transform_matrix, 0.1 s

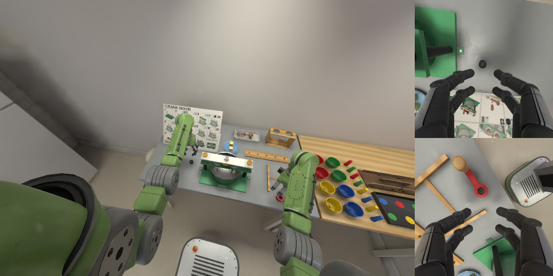R 478 -293 109, 0 1 -100, -83 56 1, 44, tips 18 -30 146, 18 31 146, -18 30 146, -18 -30 147. L 584 240 121, -1 0 -100, -10 99 0, 34, tips 19 25 146, 18 -25 147, -18 -25 147, -18 25 147. Base. Camera 110 17 836, 64 14 -75, 22 -98 0
right matrix: -0.561 -0.828 -0.002 0.478 -0.828 0.561 0.007 -0.293 -0.005 0.006 -1.000 0.109; gripper: 0.044; thumb: 0.018 -0.030 0.146; index: 0.018 0.031 0.146; middle: -0.018 0.030 0.146; ring: -0.018 -0.030 0.147
left matrix: -0.995 -0.101 -0.010 0.584 -0.101 0.995 -0.003 0.240 0.010 -0.002 -1.000 0.121; gripper: 0.034; thumb: 0.019 0.025 0.146; index: 0.018 -0.025 0.147; middle: -0.018 -0.025 0.147; ring: -0.018 0.025 0.147
base: 0.000 0.000 0.000

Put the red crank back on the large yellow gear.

right matrix: -0.218 -0.976 -0.002 0.465 -0.976 0.218 -0.003 -0.318 0.003 0.002 -1.000 0.074; gripper: 0.045; index: 0.018 0.030 0.146; middle: -0.018 0.030 0.147
left matrix: -0.876 -0.482 -0.003 0.587 -0.482 0.876 0.002 0.246 0.001 0.003 -1.000 0.084; gripper: 0.035; thumb: 0.019 0.024 0.146
